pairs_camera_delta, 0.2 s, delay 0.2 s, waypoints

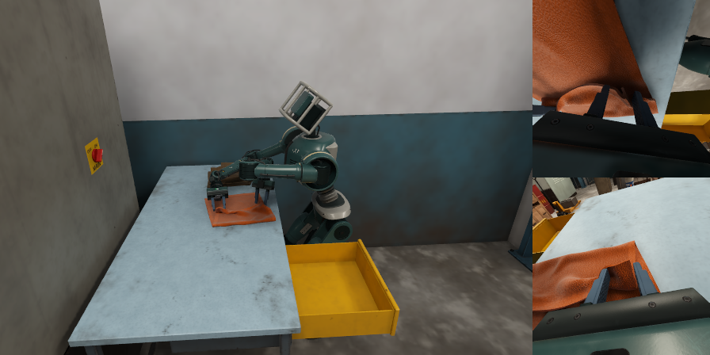R -243 157 1715, 18 75 -63, -98 10 -17, 43. L -29 130 1765, -14 99 4, 93 15 -35, 41. Base. Camera 1686, -1 -91 -41

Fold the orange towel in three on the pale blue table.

R: position x=-4 y=-10 z=+4 rotation rx=+0.4 ry=-0.3 rz=+0.0 grip=+28 | L: position x=+1 y=-9 z=-1 rotation rx=+0.4 ry=-0.4 rz=-0.5 grip=+26 | base forward=+0 left=+0 turn_left=+0.0
